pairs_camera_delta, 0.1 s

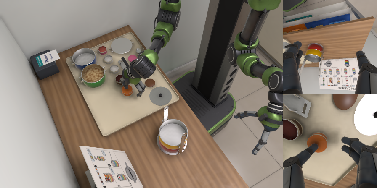R -42 -21 1297, 3 53 85, 88 39 -28, 56, tips 0 -37 146, 12 36 147, -12 36 147. L 402 148 995, -38 56 74, 19 83 -53, 126, tips 0 75 145, 12 -74 147, -12 -74 147. Base. Camera 1139, -4 -53 -85

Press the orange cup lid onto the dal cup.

R: position x=-19 y=-12 z=+1 rotation rx=-0.6 ry=+0.8 rz=-0.5 grip=-1 thumb thumb_x=+0 thumb_y=+1 thumb_z=+0 index index_x=+0 index_y=+0 index_z=+0 middle middle_x=+0 middle_y=+1 middle_z=+0 | L: position x=+0 y=+0 z=-1 rotation rx=-0.1 ry=+0.0 rz=+0.0 | base forward=+0 left=+0 turn_left=+0.0
